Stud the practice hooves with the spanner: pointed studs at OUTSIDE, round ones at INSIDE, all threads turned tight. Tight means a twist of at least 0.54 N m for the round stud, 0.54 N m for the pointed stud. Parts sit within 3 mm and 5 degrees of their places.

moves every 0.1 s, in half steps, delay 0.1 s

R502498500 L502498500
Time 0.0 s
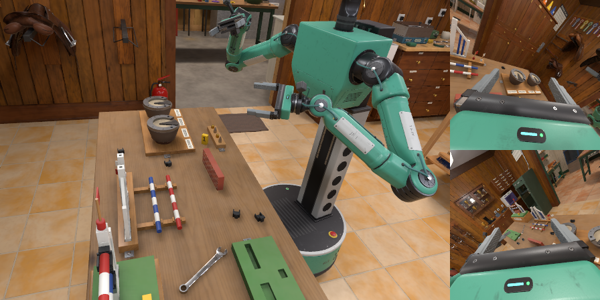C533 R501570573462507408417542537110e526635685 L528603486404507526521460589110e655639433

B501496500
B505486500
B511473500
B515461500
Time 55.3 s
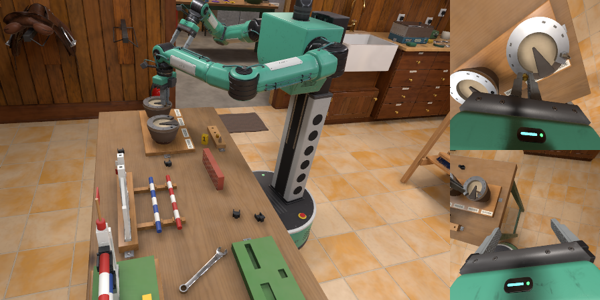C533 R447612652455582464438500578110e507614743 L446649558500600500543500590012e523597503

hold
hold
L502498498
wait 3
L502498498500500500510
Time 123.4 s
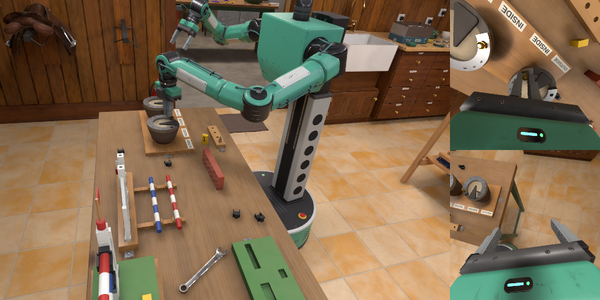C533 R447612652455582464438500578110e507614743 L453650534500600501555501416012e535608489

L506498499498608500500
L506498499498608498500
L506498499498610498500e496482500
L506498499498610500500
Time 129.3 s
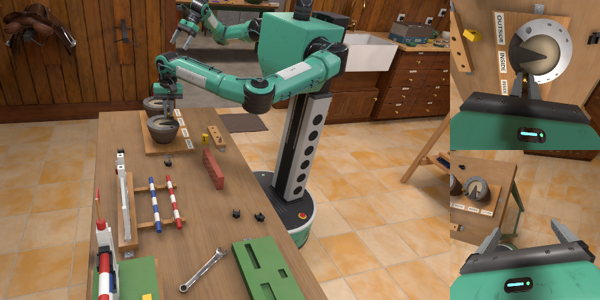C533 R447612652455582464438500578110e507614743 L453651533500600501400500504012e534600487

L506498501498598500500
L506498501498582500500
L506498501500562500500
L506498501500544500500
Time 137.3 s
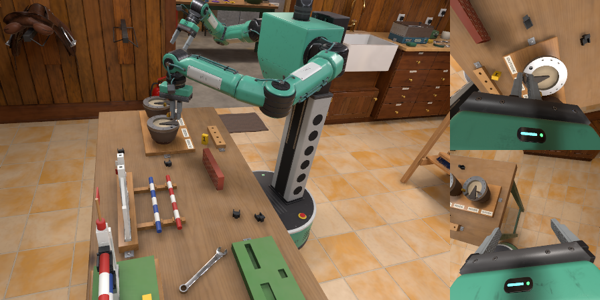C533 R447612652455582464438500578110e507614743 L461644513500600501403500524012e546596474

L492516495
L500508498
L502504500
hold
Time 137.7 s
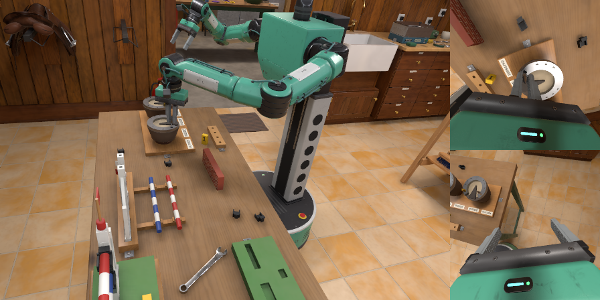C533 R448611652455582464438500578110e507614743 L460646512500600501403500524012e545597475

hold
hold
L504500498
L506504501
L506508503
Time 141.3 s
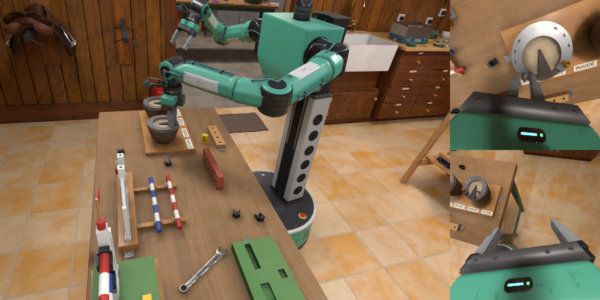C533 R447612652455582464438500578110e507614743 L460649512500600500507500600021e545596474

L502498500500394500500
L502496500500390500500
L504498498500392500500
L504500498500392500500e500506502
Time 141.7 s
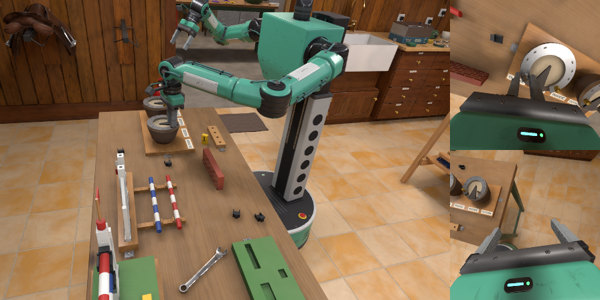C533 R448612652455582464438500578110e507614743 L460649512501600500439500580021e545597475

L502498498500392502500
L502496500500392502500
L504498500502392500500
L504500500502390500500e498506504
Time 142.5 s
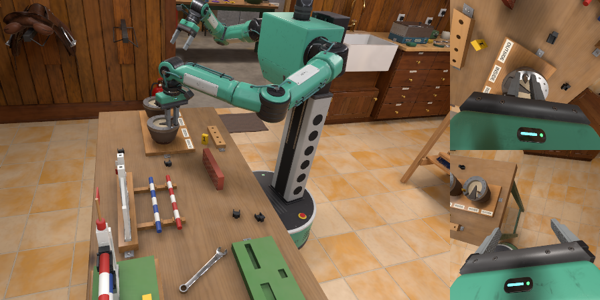C533 R447612652455582464438500578110e508614743 L460649512500600500434500425021e545602476

L504498498500392500500
L504498498500392500500
L502498498500390502500e500512504
L502500498500390502500
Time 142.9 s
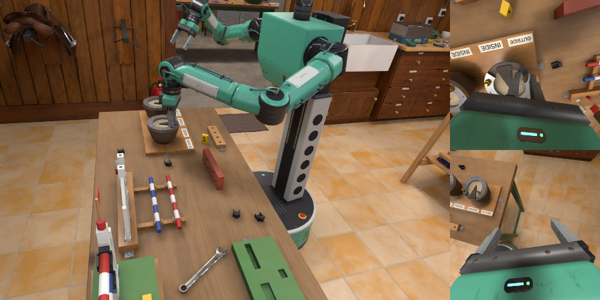C533 R448612652455582464438500578110e507614743 L460649512500600500512500401021e545605477

L504498498502392500500
L504498500502392500500e497512506
L502498498500392500500
L502498498500392500500
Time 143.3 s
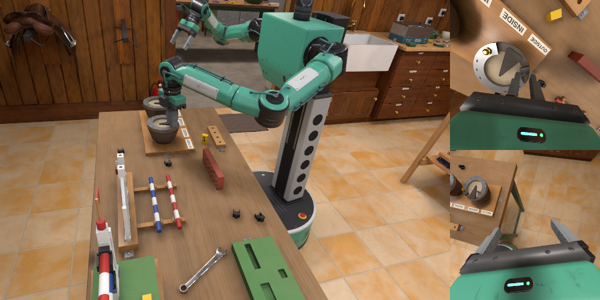C533 R448612652455582464438500578110e507614743 L460649512501600500582500442021e545608477

L504500500500392500500
L504500500500396502500e497514508
L502498500500416502500
L502498498500444500500
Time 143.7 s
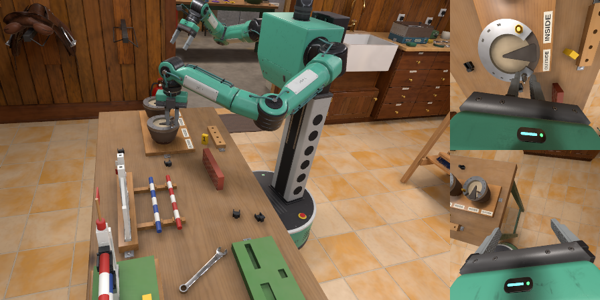C533 R447611652455582464438500578110e507614743 L460649512500600500599500514021e545611479

L502498498500472500500
hold
L504498500500498500500
L504498500500500500479
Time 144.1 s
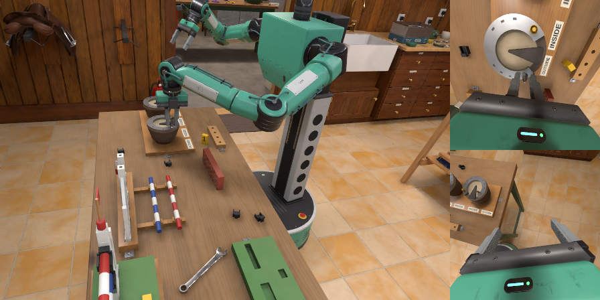C533 R447612652455582464438500578110e507614743 L460649512501600500596499527021e545612479

hold
L502498498
hold
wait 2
L504498498500546500500
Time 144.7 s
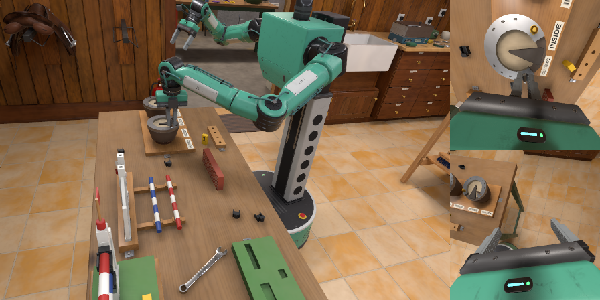C533 R447612652455582464438500578110e507614743 L460649512500600500596500526012e545612479

L504498498500592500500
L504498498500608500500e497478494
L504498500500610500500
L504498500500610500500
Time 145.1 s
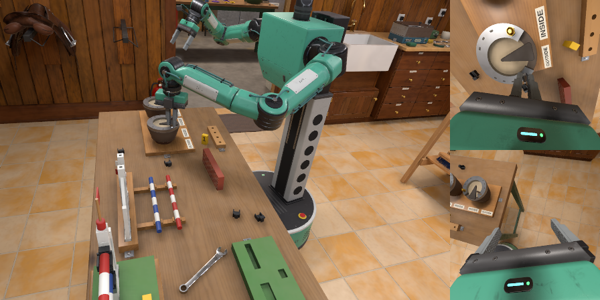C533 R447612652455582464438500578110e507614743 L460649512500600500593500462012e545608478

L506498501500610500500
L506498499498610500500e496484498
L506498499498610498500
L506498499500610498500
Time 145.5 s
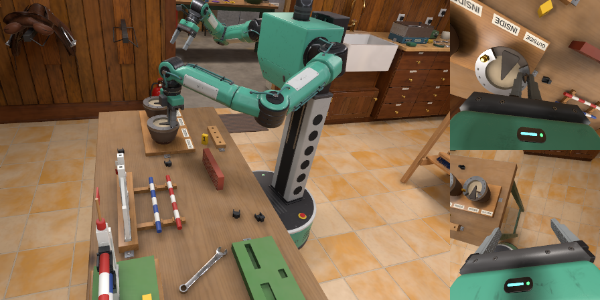C533 R447612652455582464438500578110e507614743 L460649512500600500533500406012e545605477

L506498501500608498500e498484498
L506498501498608500500
L504498500498610500500
L504498500500610498500
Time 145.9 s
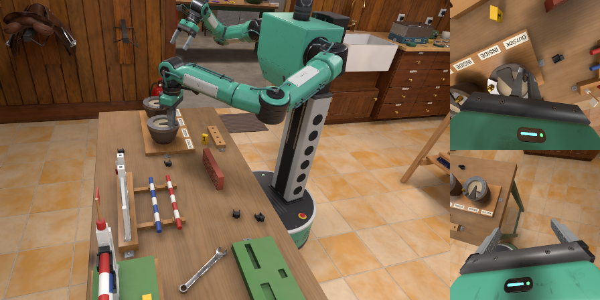C533 R447612652455582464438500578110e507614743 L460649512500600500453500412012e545602476

L504498498500610498500e498488500
L504498498498608500500
L504498498498608500500
L504498500500608500500e494486501
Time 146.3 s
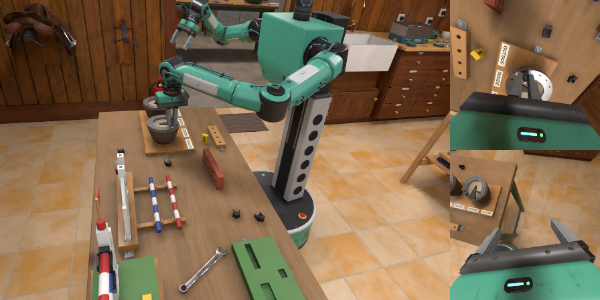C533 R447612652455582464438500578110e507614743 L460649512500600500403500476012e545600475

L504498500500610500500
L504498500500610500500
L504498500498608498500
L504498500498608500500
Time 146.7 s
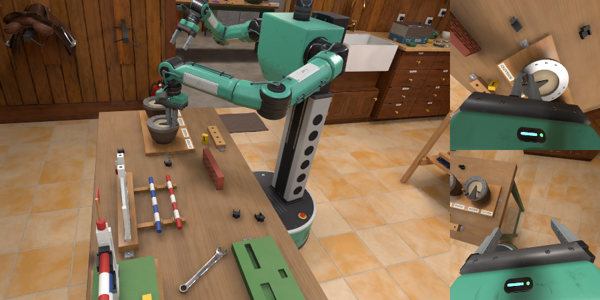C533 R447612652455582464438500578110e507614743 L460649512500600500417500556012e545598475

L504498500500608500500e498488500
L504498500500608500500
L504498500500604500500
L504498500500582498500
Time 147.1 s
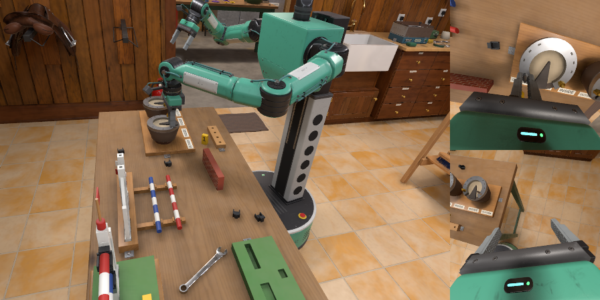C533 R447612652455582464438500578110e507614743 L460649512500600500486500599012e545596474

L504498500500556498510
L504498500500528500509
L504498500500508500500
hold
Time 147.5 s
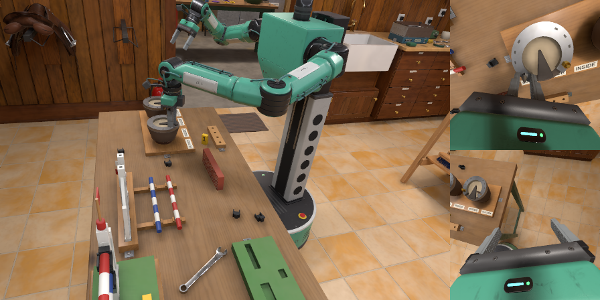C533 R448612652455582464438500578110e507614743 L460649512500600500521500598021e545596475

L502498498
hold
hold
hold
L502498498500454502500
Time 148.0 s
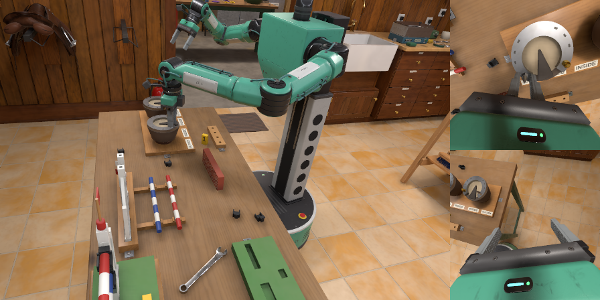C533 R447612652455582464438500578110e507614743 L460649512501600500521500598021e545596475

L502498498500408502500e498500502
L504500500500392500500
L504498500502392500500
L502498500502392500500
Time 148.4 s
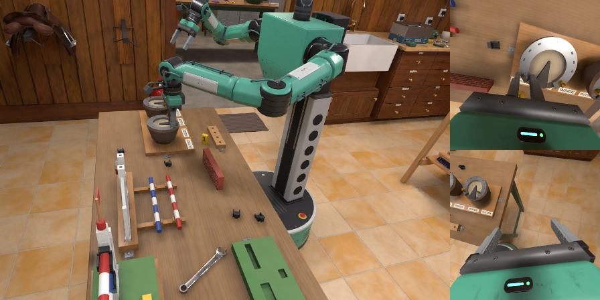C533 R447612652455582464438500578110e507614743 L460649512500600500448500585021e545597475

L502498498500392500500e498506504
L504500498500392500500
L502498498500390500500
L502498500500390500500
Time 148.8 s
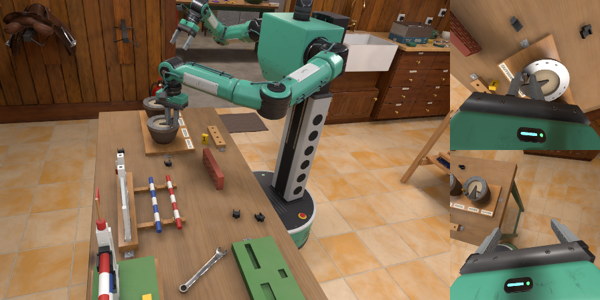C533 R448612652455582464438500578110e507614743 L460649512501600500402501518021e545599475

L502498500500392500500e495506506
L504498500500392500500
L504498498500392502500
L504500498500392502500
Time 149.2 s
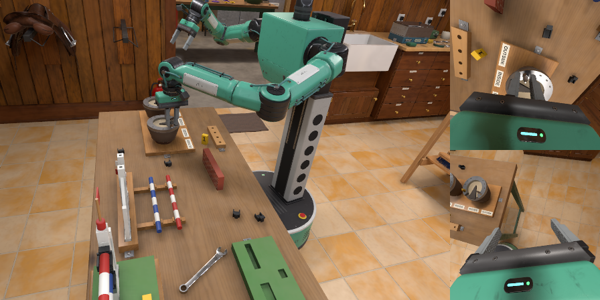C533 R447612652455582464438500578110e507614743 L460649512500600500420500440021e545601475

L502498498500390500500e495506506
L502498500500390500500
L502498500500392500500
L504500498502392500500
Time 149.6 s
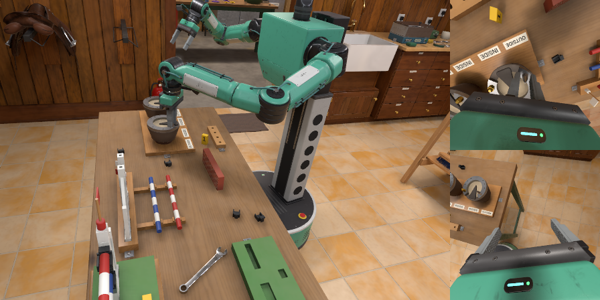C533 R447612652455582464438500578110e507614743 L460649512501600499491500400021e545604476

L504498498502390502500e500514504
L504498498500390500500
L502498498500392500500
L502500500500392500500e497514508
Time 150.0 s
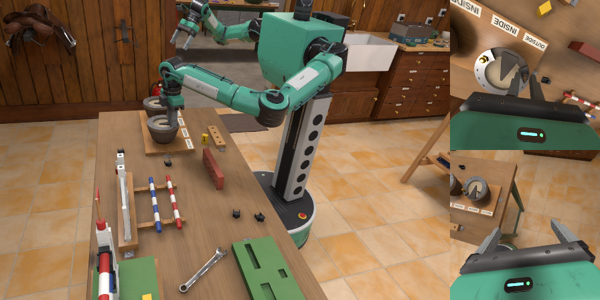C533 R448611652455582464438500578110e507614743 L460649512501600500569500427021e545607477

L502498498500392500500
L504498498500392502500
L504498500500396502500e499514506
L502498500500412500500
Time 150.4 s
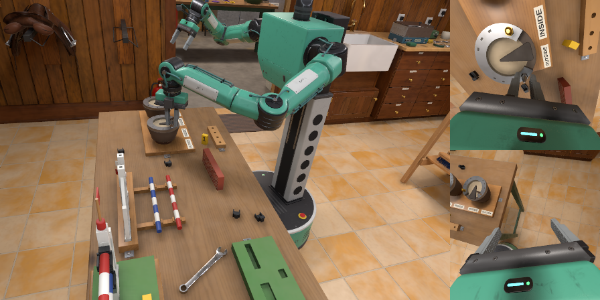C533 R447612652455582464438500578110e507614743 L460649512500600500600500501021e545610478

L502498500500436500500
L502500500500466500500
hold
hold
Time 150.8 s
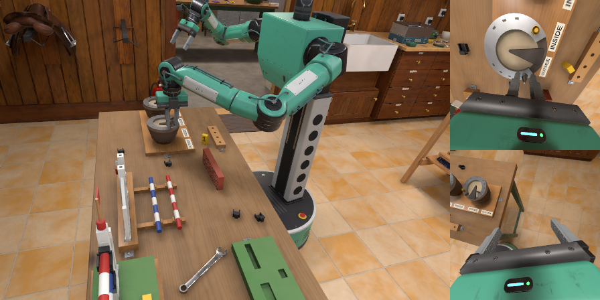C533 R447612652455582464438500578110e507614743 L460649512501600500595499531021e545612479

L504498498500500502479
hold
hold
hold
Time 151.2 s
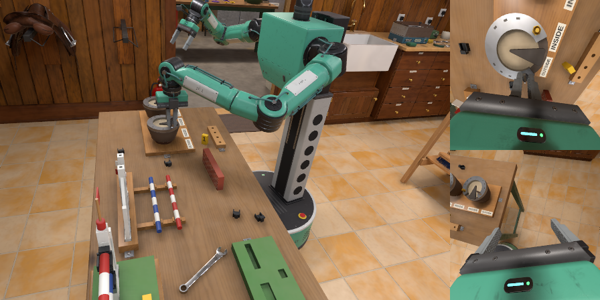C533 R447612652455582464438500578110e507614743 L460649512500600500595500531012e545612479

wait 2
L504498498500548498500
L504498500500594498500e496480496
L504498500500608500500
L504498498500610500500
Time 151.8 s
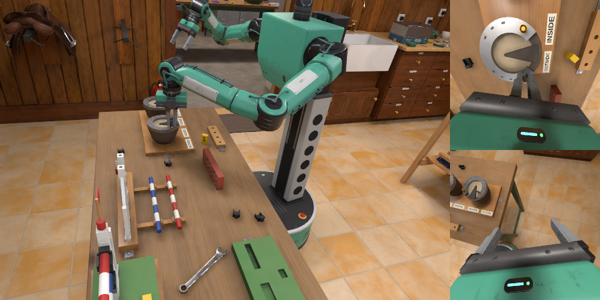C533 R447612652455582464438500578110e507614743 L460649512500600500599500486012e545609478

L506498499500610498500
L506498499500610498500e496482498
L506498501498610500500
L506498501498608500500
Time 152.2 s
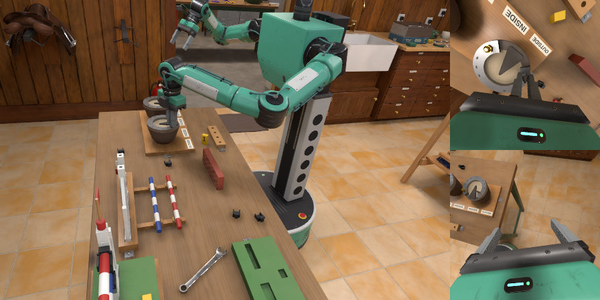C533 R447612652455582464438500578110e507614743 L460649512500600500556500417012e546606477

L506498501500610498500
L506498501500610498500e494482499
L506498501500608498500
L506498499500610498500
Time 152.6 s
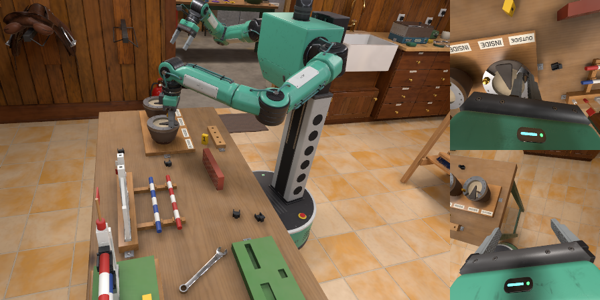C533 R447612652455582464438500578110e507614743 L460650512500600500476500403012e545603476

L504498498498610500500
L504498498498608500500
L504498500498610500500e496482500
L504498500500610498500
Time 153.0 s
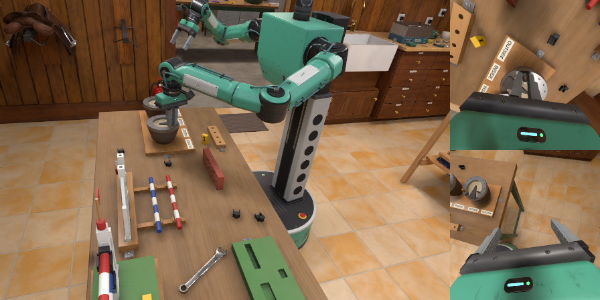C533 R447612652455582464438500578110e507614743 L460650512500600500412500452012e545600475

L504498500500610498500
L504498500500610500500
L504498500500608500500
L504498500498608500500e498486500
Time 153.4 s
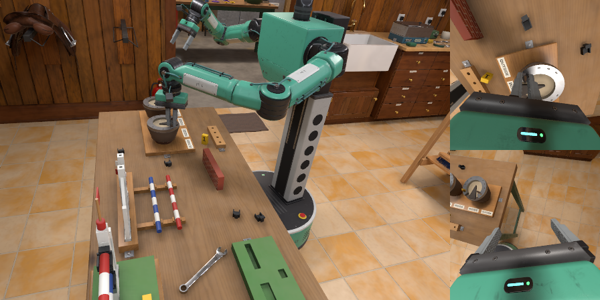C533 R447612652455582464438500578110e507614743 L460650512500600500406500534012e545599475

L504498500500608500500
L504498500500610500500
L504498500500610500500
L504498500500606500500
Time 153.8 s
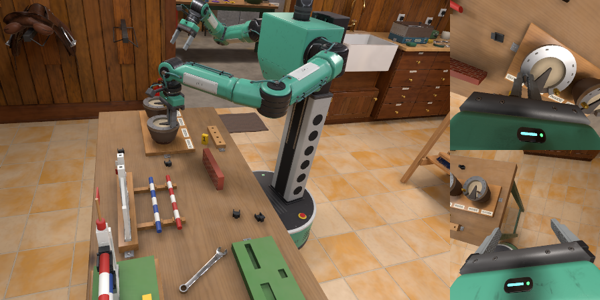C533 R447612652455582464438500578110e507614743 L460650512500600500462500593012e545597475

L504498500500586500500
L504498500500564500510e496490502
L504498500500536500509
hold
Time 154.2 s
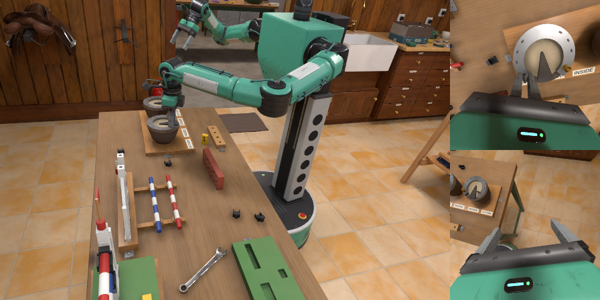C533 R447612652455582464438500578110e507614743 L460650512500600500520500598022e545595474

hold
hold
hold
L504498498500454500500
L504498498500408500500
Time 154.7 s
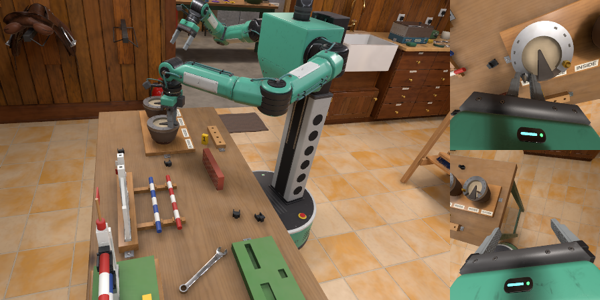C533 R447612652455582464438500578110e507614743 L460650512500600500517500599021e545596474

L502498500500392500500
L502498500500392500500e495506506
L502498500500390500500
L502498498500392500500
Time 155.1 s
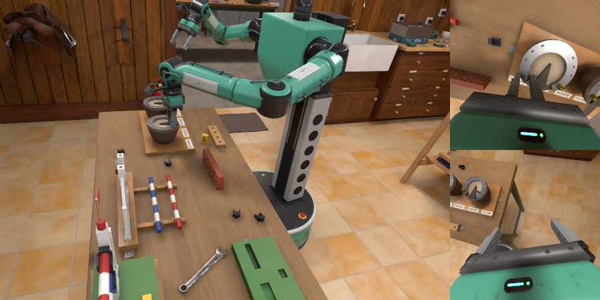C533 R447611652455582464438500578110e507614743 L460649512501600500440500580021e545597475

L504500498500392502500e500510502
L504498498500392502500
L502498500500392500500e495506506
L502498500500390500500
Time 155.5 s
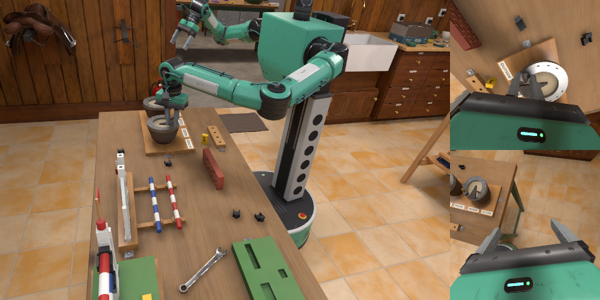C533 R448612652455582464438500578110e507614743 L460650512500600500400500509021e545599475

L502498500500390500500
L504498498502392500500e498510504
L504498498500392502500
L502498498500392502500
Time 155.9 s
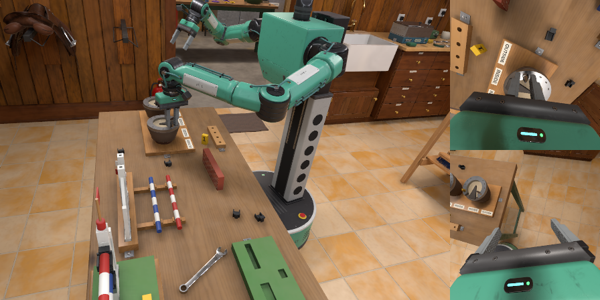C533 R447612652455582464438500578110e507614743 L460649512501600500427500432021e545602476

L502498500502392500500
L502500498500390500500e497510506
L502500498500390500500
L504498500500392500500
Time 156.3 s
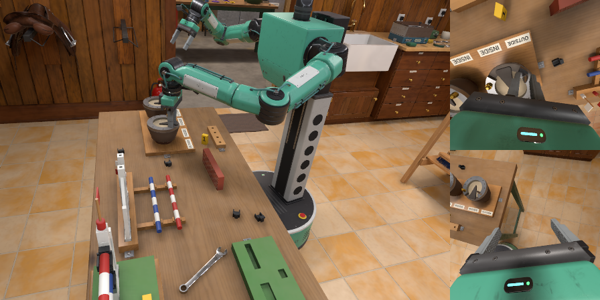C533 R447612652455582464438500578110e507614743 L460650512500600500502500400021e545605476

L504498500500392500500e497510506
L504498498500392502500
L502498498500392502500
L502498498502392500500
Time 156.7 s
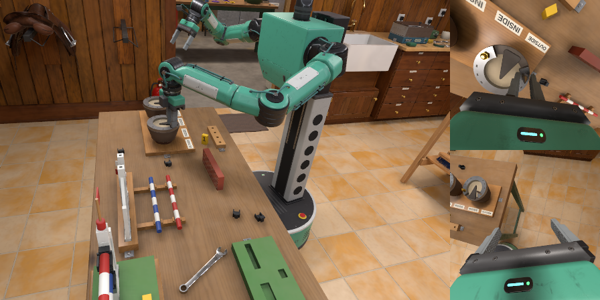C533 R447612652455582464438500578110e507614743 L460650512500600500575499434021e545608477

L502498498502390500500e497514508
L504500500500394500500
L504498500500414502500
L502498500500438502500
